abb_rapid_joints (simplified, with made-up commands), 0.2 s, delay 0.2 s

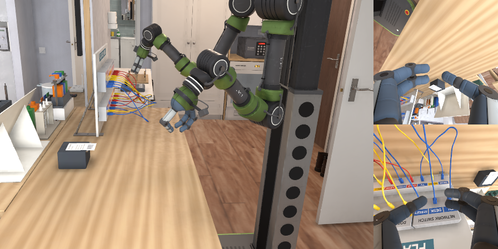R joints 21 17 114 -24 -95 -115, 577 -425 1116, 40 9 -91, -6 100 7, 30, tips 0 -24 129, 12 23 131, -12 23 130. L joints 34 -6 136 11 -87 -163, 420 367 1079, 22 -26 -94, 76 65 0, 21, tips 0 19 129, 12 -19 130, -12 -18 131. Torso joints 733. Base. Camera 503 1356 1429, -12 -94 -31, -99 11 5
T_ROB_R: MoveAbsJ [20.9,17.1,114.2,-24.4,-95.1,-115.0], v10, fine, tool0;
T_ROB_R: g_MoveTo 30.1;
T_ROB_R: Set_thumb [0.0,-23.9,129.2];
T_ROB_R: Set_index [11.5,23.3,130.5];
T_ROB_R: Set_middle [-11.5,23.4,130.2];
T_ROB_L: MoveAbsJ [34.2,-6.3,136.3,11.2,-87.2,-162.7], v10, fine, tool0;
T_ROB_L: g_MoveTo 20.5;
T_ROB_L: Set_thumb [0.0,19.1,128.9];
T_ROB_L: Set_index [11.5,-18.8,130.5];
T_ROB_L: Set_middle [-11.5,-18.3,130.6];
Set_torso [733.5];
Set_base [0.0,0.0,0.0];

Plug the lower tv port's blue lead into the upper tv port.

T_ROB_R: MoveAbsJ [36.0,8.3,126.0,-12.0,-79.9,-115.1], v400, fine, tool0;
T_ROB_R: g_MoveTo 30.3;
T_ROB_R: Set_thumb [0.0,-24.2,128.5];
T_ROB_R: Set_index [11.5,23.4,130.4];
T_ROB_R: Set_middle [-11.5,24.0,130.3];
T_ROB_L: MoveAbsJ [34.0,-6.2,136.1,11.1,-87.1,-162.7], v10, fine, tool0;
T_ROB_L: g_MoveTo 20.8;
T_ROB_L: Set_thumb [0.0,19.0,128.9];
T_ROB_L: Set_index [11.5,-18.9,130.4];
T_ROB_L: Set_middle [-11.5,-17.6,130.5];
Set_base [0.1,0.0,0.0];
